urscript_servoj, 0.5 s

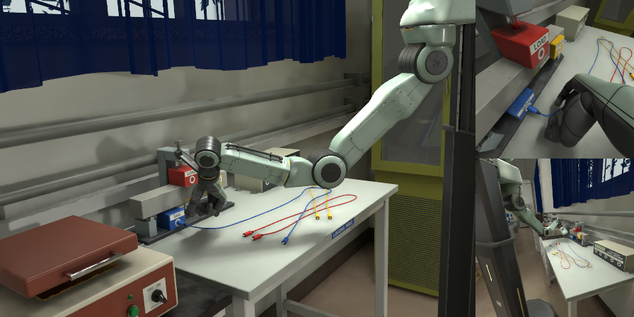R joints 2 41 69 -32 -107 131, 751 -142 909, 47 -9 -88, -64 -72 -27, 13, tips 22 34 129, 23 80 131, 8 52 89, -13 48 79. Torso joints 624. Base. Camera 822 1206 1387, -15 -96 -22, -98 17 -6
servoj([0.0298, 0.7176, 1.1962, -0.5572, -1.8599, 2.2848])
rq_move(226)
set_thumb([0.022, 0.034, 0.129])
set_index([0.023, 0.080, 0.131])
set_middle([0.008, 0.052, 0.089])
set_ring([-0.013, 0.048, 0.079])
set_torso([0.624])
set_base([0.000, 0.000, 0.0000])

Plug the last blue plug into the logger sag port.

servoj([-0.0301, 0.5304, 1.5089, -0.6931, -1.8011, 1.9342])
set_thumb([0.022, 0.033, 0.129])
set_middle([0.008, 0.053, 0.089])
set_base([0.000, 0.000, 0.0001])
